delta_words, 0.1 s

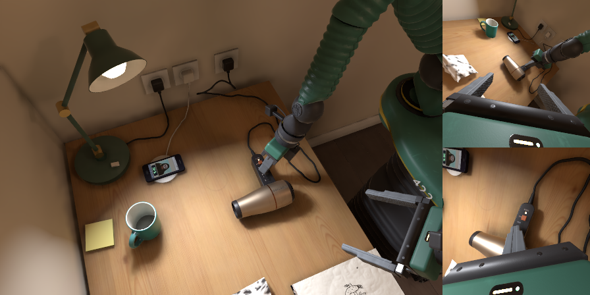R 116 846 439, -29 95 -10, 61 27 74, 0. L 270 628 206, -55 67 49, 50 -21 84, 110. Base. Camera 908, -1 86 52, 100 1 0

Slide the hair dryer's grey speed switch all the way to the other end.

R left 1 down 4 away 3 tipaway 0 L left 1 tipaway 0 B500500500
